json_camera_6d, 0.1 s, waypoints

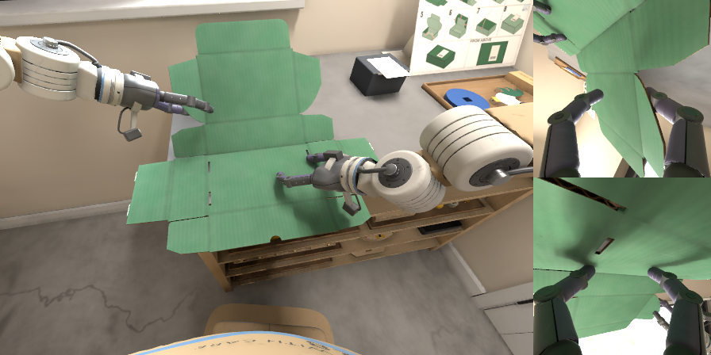R 67 -24 491, -49 -13 86, -80 46 -38, 69, tips 0 -44 145, 0 42 147. L -148 -147 487, 72 4 69, -68 -11 72, 51, tips 0 34 146, 0 -33 147. Base. Head 3 52. Camera 390, 0 -61 -79
{"right": {"position": [0.067, -0.024, 0.491], "rotation": [0.350, 0.877, 0.329, -0.798, 0.463, -0.385], "gripper": 0.069, "thumb": [0.000, -0.044, 0.145], "index": [0.000, 0.042, 0.147]}, "left": {"position": [-0.148, -0.147, 0.487], "rotation": [-0.103, 0.993, 0.049, -0.682, -0.106, 0.724], "gripper": 0.051, "thumb": [0.000, 0.034, 0.146], "index": [0.000, -0.033, 0.147]}, "base": [0.000, 0.000, 0.000], "head": [0.061, 0.907]}

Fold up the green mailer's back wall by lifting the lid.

{"right": {"position": [0.067, -0.017, 0.496], "rotation": [0.372, 0.871, 0.320, -0.797, 0.477, -0.372], "gripper": 0.071, "thumb": [0.000, -0.044, 0.146], "index": [0.000, 0.044, 0.148]}, "left": {"position": [-0.148, -0.140, 0.475], "rotation": [-0.178, 0.979, 0.099, -0.653, -0.192, 0.733], "gripper": 0.036, "thumb": [0.000, 0.030, 0.146], "index": [0.000, -0.033, 0.147]}, "base": [0.000, 0.000, 0.000], "head": [0.061, 0.907]}
